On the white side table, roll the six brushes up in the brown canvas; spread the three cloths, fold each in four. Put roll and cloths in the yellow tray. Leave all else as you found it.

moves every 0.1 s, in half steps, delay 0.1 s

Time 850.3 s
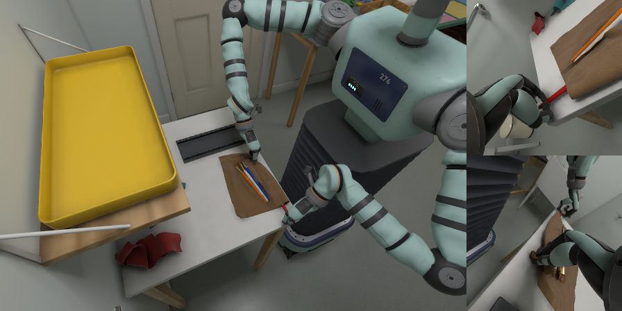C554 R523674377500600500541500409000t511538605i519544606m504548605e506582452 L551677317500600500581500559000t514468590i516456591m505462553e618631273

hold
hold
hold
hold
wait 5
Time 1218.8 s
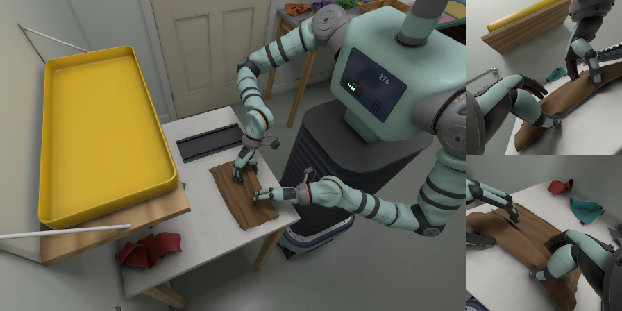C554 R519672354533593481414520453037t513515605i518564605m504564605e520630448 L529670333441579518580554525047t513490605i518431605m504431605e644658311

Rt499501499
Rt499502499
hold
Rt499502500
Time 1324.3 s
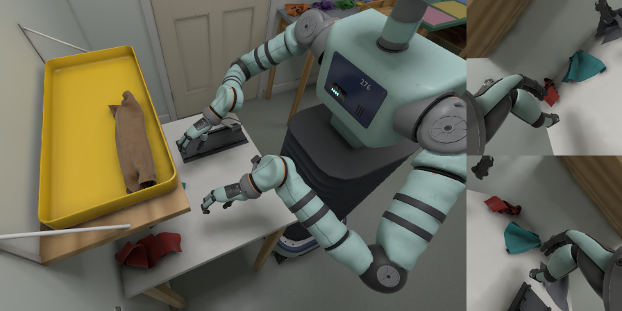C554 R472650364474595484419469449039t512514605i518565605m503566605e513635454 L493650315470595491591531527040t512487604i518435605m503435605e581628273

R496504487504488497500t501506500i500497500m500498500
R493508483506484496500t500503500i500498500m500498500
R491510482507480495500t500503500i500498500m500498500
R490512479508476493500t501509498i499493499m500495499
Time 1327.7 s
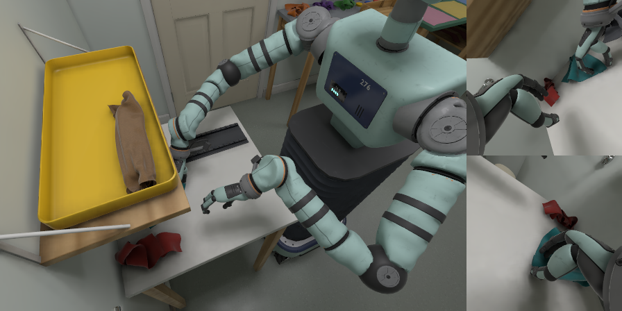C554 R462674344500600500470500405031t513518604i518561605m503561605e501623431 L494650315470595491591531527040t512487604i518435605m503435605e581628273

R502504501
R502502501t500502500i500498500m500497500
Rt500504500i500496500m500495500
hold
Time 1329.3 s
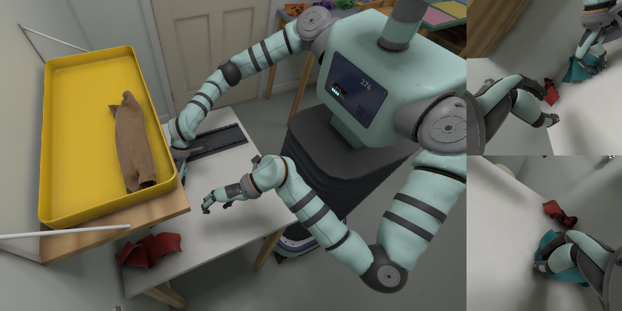C554 R462674344500600500470500405004t513530605i518548605m503546605e501623431 L494650315470595491591531527040t512487604i518435605m503435605e581628273

Rt499506500i500495500m500495500
R503504504t500502499i500494499m500500499
Ri500493498
Rt500506498i500496499m501498499
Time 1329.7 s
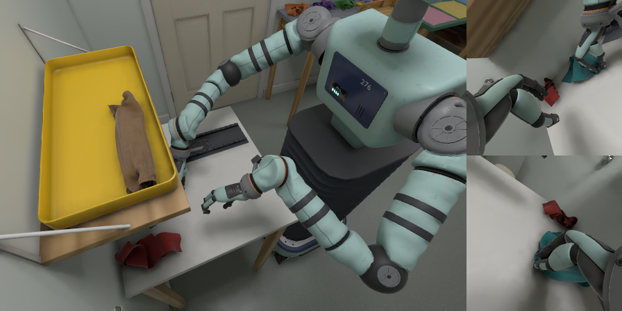C554 R462674344500600500470500405002t513530606i518545606m503543606e501623431 L494650315470595491591531527040t512487604i518435605m503435605e581628273

R503502504t501514497i499494498m501495499
Rt501521493i499490495m501492497
Rt502525490i498487494m500491496
R502504501
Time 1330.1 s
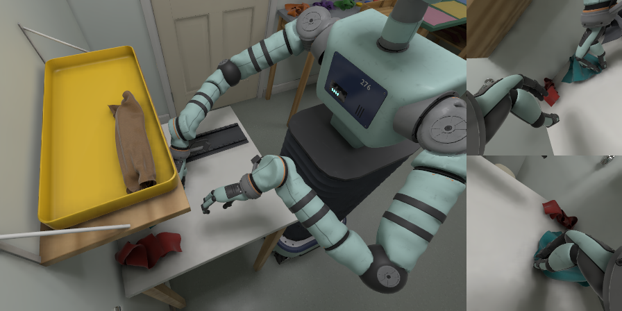C554 R462674344500600500470500405000t513531606i518544606m504544606e501623431 L494650315470595491591531527040t512487604i518435605m503435605e581628273

hold
R501504503m502492496
hold
R503504504
hold
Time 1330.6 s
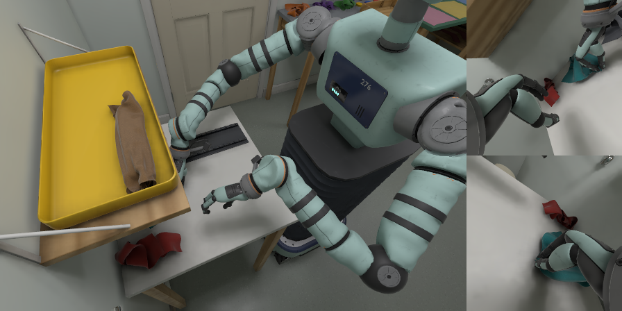C554 R462674344500600500470500405000t512533605i514544606m503543606e501623431 L494650315470595491591531527040t512487604i518435605m503435605e581628273

R503504504
hold
hold
R503504504
hold
R503502504
hold
R503504504
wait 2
R502504505
hold
R503504504
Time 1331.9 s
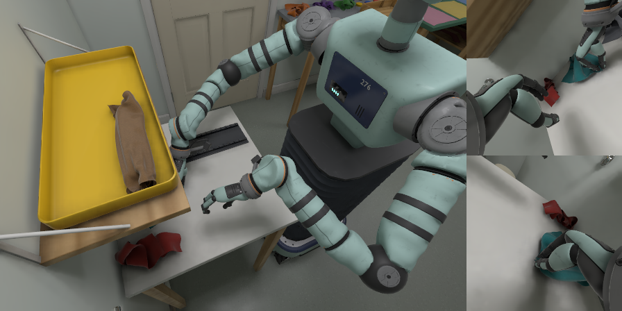C554 R462674345500600500470500405000t512533605i514544606m503543606e501623432 L494650315470595491591531527040t512487604i518435605m503435605e581628273

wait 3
R503500504
R503496504
R503492504
R505488503
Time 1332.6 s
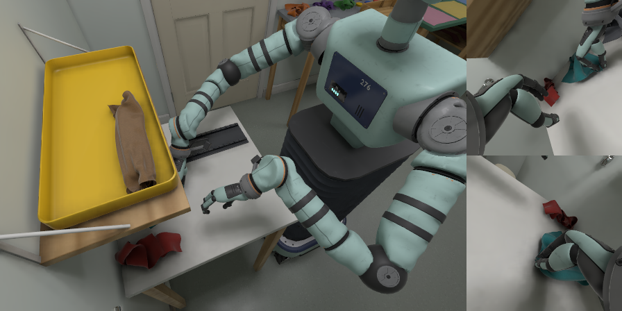C554 R462673345500600500470500405000t512533605i514544606m503543606e501623432 L494650315470595491591531527040t512487604i518435605m503435605e581628273

R505488503
R505490503
R509492504 L500498500500502500500
R512494508
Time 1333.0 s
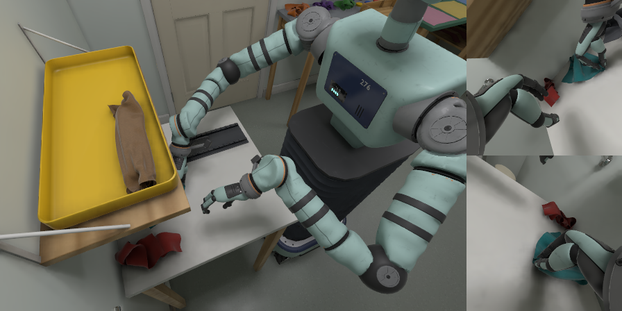C554 R463672345500600500470500405000t512533605i514544606m503543606e501623433 L493650315470595491591531527040t512487604i518435605m503435605e581628273

R516496513500502500500 L498496499501504498500
R523496516500504500500 L496496498500506496500
R528496521500504500500 L496496498500506496500
R531496522500506500500 L495496497500508496500
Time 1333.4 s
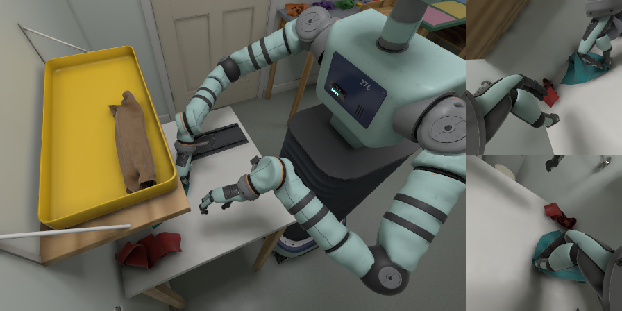C554 R467671348500600500468500405000t512533605i514544606m503543606e501623437 L493650315472596493593529524040t512487604i518435605m503435605e580626272

R534496526500506500500 L493496496501508494500
R536496527500506500500 L493498496501510494500
R536496527501506498500 L493498496501510494500
R538498528501506498500 L493496496503510495500
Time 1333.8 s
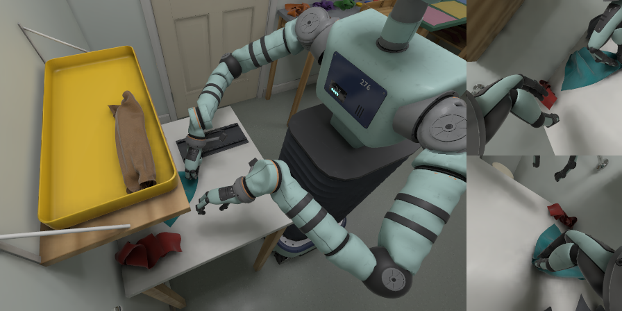C554 R474671354499600500464500407000t512533605i514544606m503543606e503625445 L491650314476597495595524517040t512487604i518435605m503435605e579624271

R536498527500506500500 L493496496503510495500
R534496526500506500500 L493498496501508494500
R531496522501506498500 L495496497500508496500
R528498521501504498500 L495496497502508496500
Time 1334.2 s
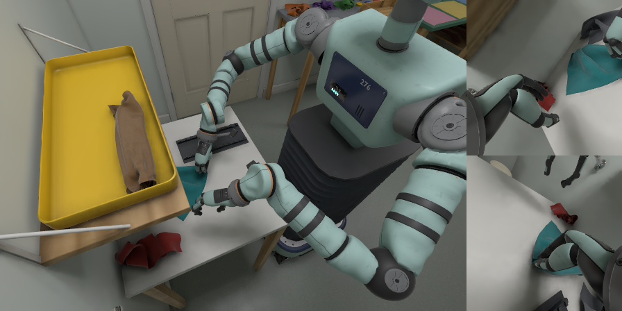C554 R482671360500600500459500409000t512533605i514544606m503543606e506626452 L489650313480598497597520511040t512487604i518435605m503435605e578620270

R522498518500504500500 L496496498502506496500
R518498513 L496496498499504497500
hold
R504498502501500498500
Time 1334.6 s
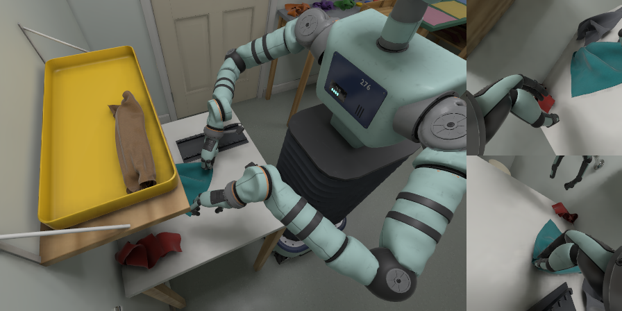C554 R486671363500600500457500410000t512533605i514544606m503543606e508627457 L488650313483598498598517507040t512487604i518435605m503435605e577619269

hold
hold
L495502506501508498500t501499500
L485510513500516496500t501494500i500503500m500502500
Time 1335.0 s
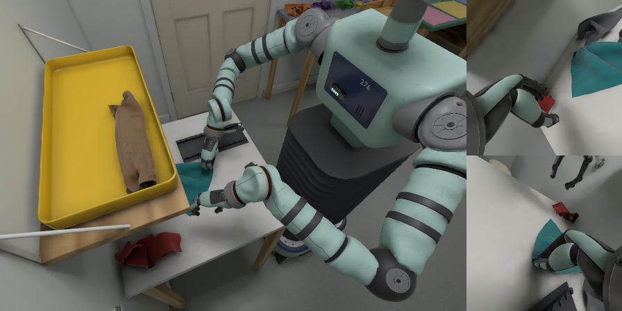C554 R486671363501600500457500410000t512533605i514544606m503543606e508627457 L487650313483598499598517506040t512487604i518435605m503435605e577618269

L479514516498520495500t500497500i500502500
L474518521498524495500t500496500i500502500m500501500
L471520523499530493500t501490498i500507499m500504499
L468522524498532490500t500499500i500502500m500501500
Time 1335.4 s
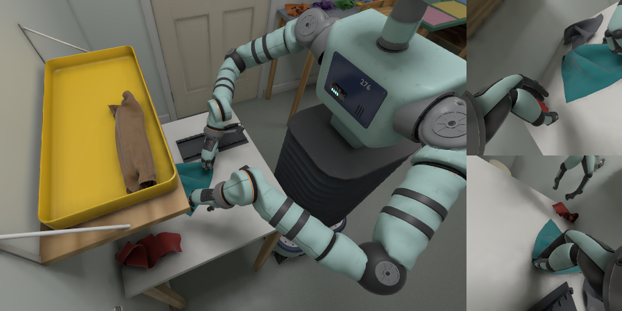C554 R486671363501600500457500410000t512533605i514544606m503543606e508627457 L482654317488599500599512489034t513483604i518437605m503436605e573617271

L468522524497532492500t500493499i500506499m500503500
L468524524499532493500t499505501i500497501m500500501
L469522522499530493500
L471524521496528494500
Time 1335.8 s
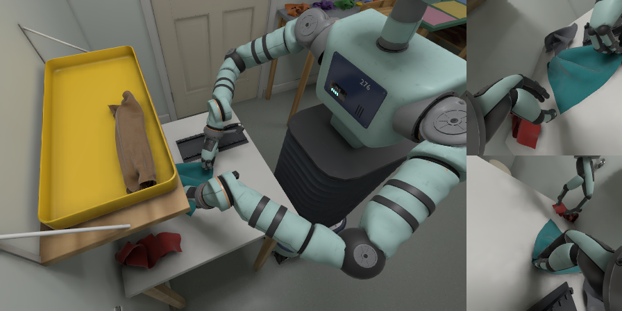C554 R486671363501600500457500410000t512533605i514544606m503543606e508627457 L474661322495600501593505465027t513479604i518440605m503438605e564615277

L475522519498524495500i500499500
L480520517500520496500
L487518513499514497500
L492516507498508499500
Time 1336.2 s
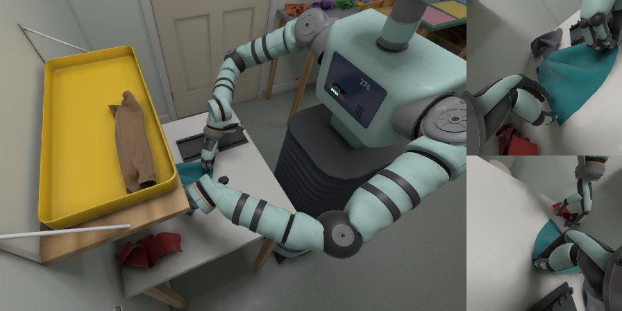C554 R486671363501600500457500410000t512533605i514544606m503543606e508627457 L469666326500600501586501449032t512483604i518438605m503438605e557614286

L498514504
L502512501500502500500
L503512499
L503512499
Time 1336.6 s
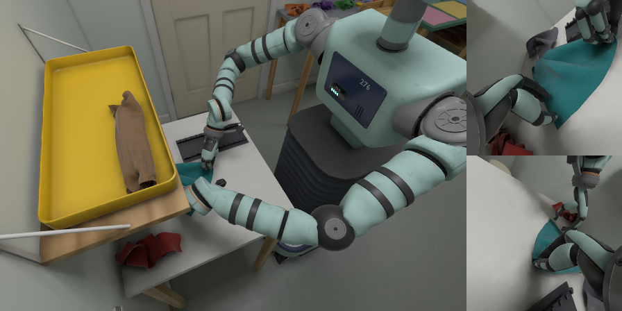C554 R486671363501600500457500410000t512533605i514544606m503543606e508627457 L468670327500600500584500446032t512483604i518438605m503438605e555616290

L504510500
L504508500
L503506499
L503502499
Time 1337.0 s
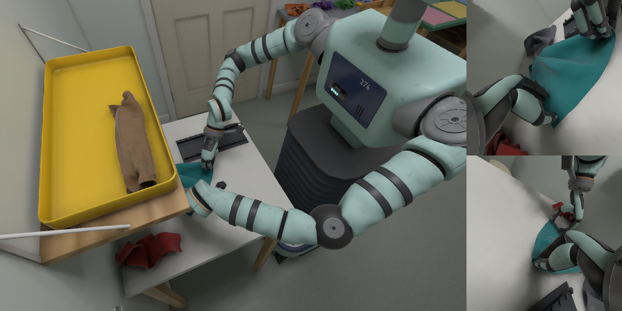C554 R486671363501600500457500410000t512533605i514544606m503543606e508627457 L468673327500600500584500446032t512483604i518438605m503438605e555617291

hold
L502498501
hold
hold
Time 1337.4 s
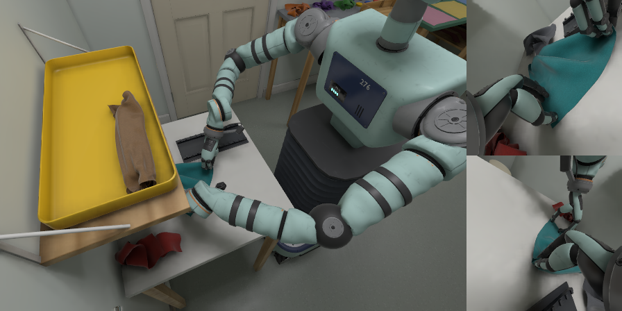C554 R486671363501600500457500410000t512533605i514544606m503543606e508627457 L468674327500600500584500446032t512483604i518438605m503438605e555617291

hold
hold
L504498500
L504500500
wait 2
Lt501497500i500503500m500503500
L503500499t501495500i500505500m500505500
Li500505500
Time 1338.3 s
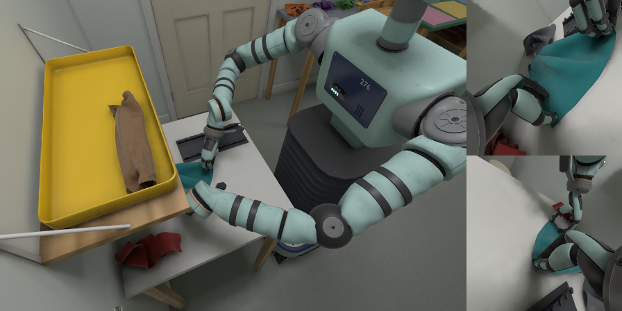C554 R486671363501600500457500410000t512533605i514544606m503543606e508627457 L468674327500600500584500446032t512483604i518439605m503439605e555618291

Lt500496500i500506500m500505500
Lt500496500i500506500m500505500
Lt500496500i500506500m500505500
Lt500496500i500506500m500505500
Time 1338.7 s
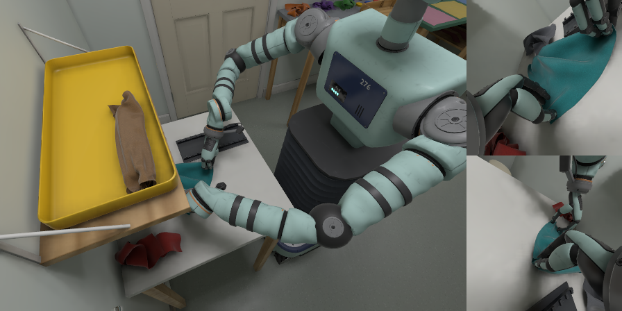C554 R486671363501600500457500410000t512533605i514544606m503543606e508627457 L468674327500600500584500446020t513478604i518445606m503445605e555618292

Lt500496500i500506500m500505500
Lt500496500i500506500m500505500
Lt500496500i500506500m500505500
Lt500496500i500506499m500505500
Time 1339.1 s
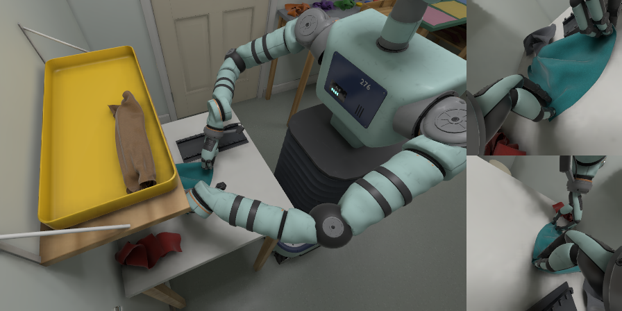C554 R486671363501600500457500410000t512533605i514544606m503543606e508627457 L468674327500600500584500446009t513473604i518452606m503451605e555618292

Lt500495500i500507499m500505500
Lt500495500i500506499m500505500
Lt500494500i500505499m500505500
L502500501t500498499m500506499
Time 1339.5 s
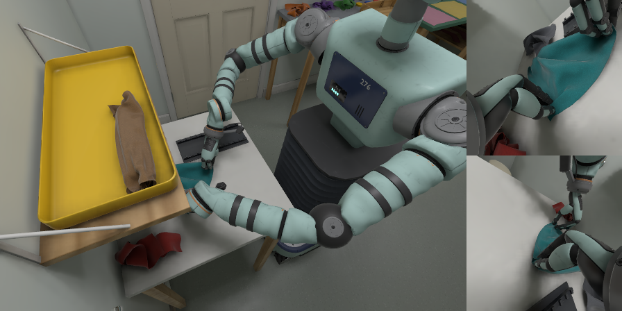C554 R486671363501600500457500410000t512533605i514544606m503543606e508627457 L468674327500600500584500446002t513471605i518457606m503456606e555618292

Lt500492498i499505498m501503499
L503500499t501485495i498510496m501504498
Lt502478492i498514494m501505497
Lt502478491i498515493
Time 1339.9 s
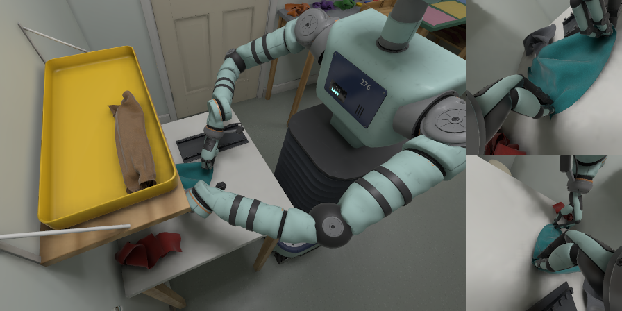C554 R486671363501600500457500410000t512533605i514544606m503543606e508627457 L468674327500600500584500446000t513470605i518459605m504459605e555617292

Lm500506496
hold
hold
L504500500
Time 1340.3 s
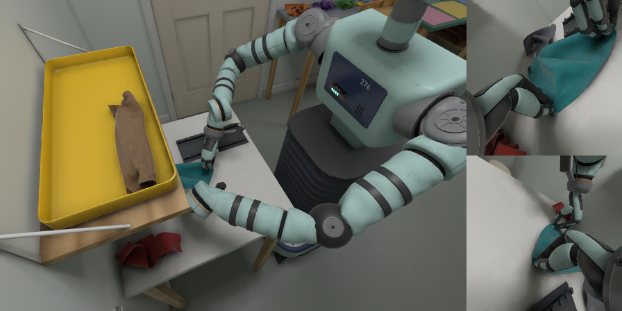C554 R486671363501600500457500410000t512533605i514544606m503543606e508627457 L468674327500600500584500446000t513469605i518460605m503460604e555618292

hold
L502500501
hold
hold
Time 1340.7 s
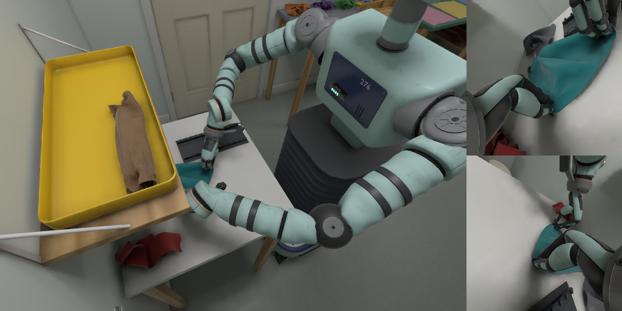C554 R486671363501600500457500410000t512533605i514544606m503543606e508627457 L468674327500600500584500446000t512469605i518460605m502461604e555618292

L503502499
hold
L503500499
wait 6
L503502499
hold
hold
hold
R502496501 L504496500
R502494501 L504492500
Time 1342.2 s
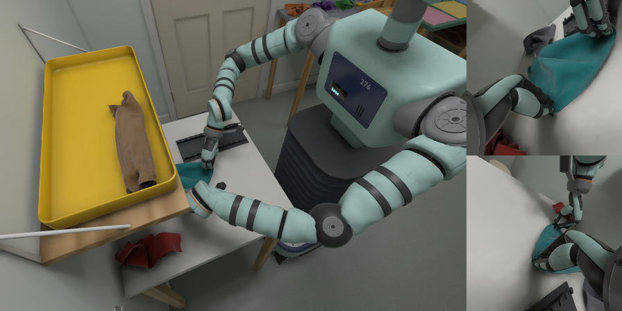C554 R486671363501600500457500410000t512533605i514544606m503543606e508627457 L468674327500600500584500446000t513469605i518460605m502461604e555618292

R502492501 L507486499
R504490502 L510480498t502478491
R503488499 L513478496499498502500m502504498
R500486496500498500500 L517478493
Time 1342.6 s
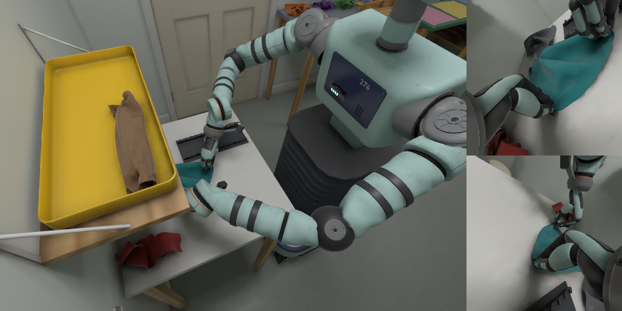C554 R486670363501600500457500410000t512533605i514544606m503543606e507627457 L469672327500600500584500446000t512469605i518460605m502461604e556617290

R498484495497498501500 L524478487502496501500
R497480492497498501500 L529476481502492501500m500505497
R496478489497496501500 L535474479501490503500
R495474488496496503500 L538474477503490504500
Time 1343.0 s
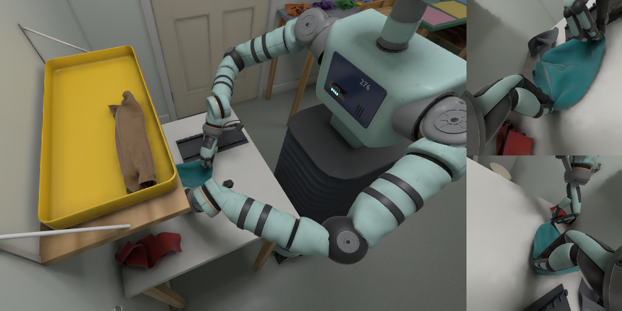C554 R485667362500600499458499409000t512533605i514544606m503543606e506625457 L473667324499600500586501450000t513468605i518460605m504460604e560616283

R493472487496496503500 L539472475503490504500
R493470487496496503500 L539470475503490504500
R493468487496496503500 L536470478502490501500
R492468489496496503500 L534470481502490501500
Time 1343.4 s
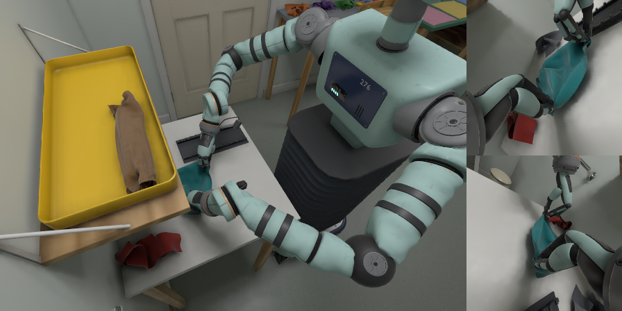C554 R483661359499600496461496408000t512533605i514544606m503543606e504623455 L481661318495600501590505457000t512468605i518460605m503460604e569615273

R493468492497496501500 L530468486503490504500
R495466493497496501500 L524466487503490504500
R496464494496496503500 L520462492501490503500
R496460494495496502500 L515458496501492503500
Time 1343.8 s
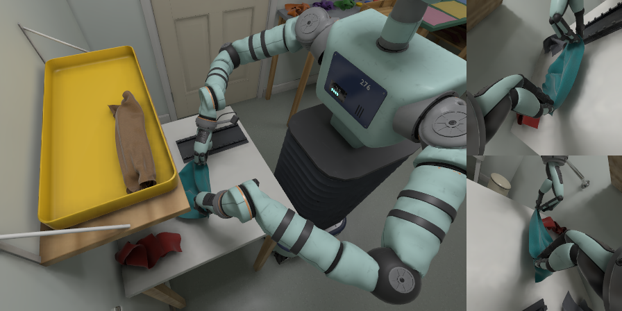C554 R481655357498600494464494407000t512533605i514544606m503543606e502620454 L487655315493600502593508464000t512468605i518460605m503460604e575613267

R496452494496496500500 L514452498501492503500
R496448496497496501500 L514448498501492503500
R496444496496496503500 L513444497501490503500
R496440496495496502500 L513440497501490503500
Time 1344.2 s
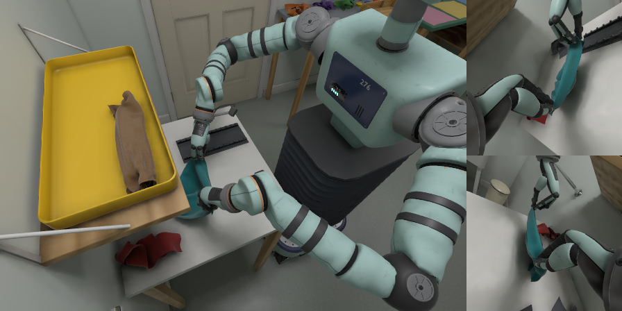C554 R480645355497600491467490406000t512533605i514544606m503543606e500615453 L490645314490599502595510471000t512468605i518460605m503460604e577608264

R496438496 L513438497500492504500
R496436496497498501500 L513438500502492505500
R495438497495496502500 L512438499503492504500
R496440498 L510438498501492503500
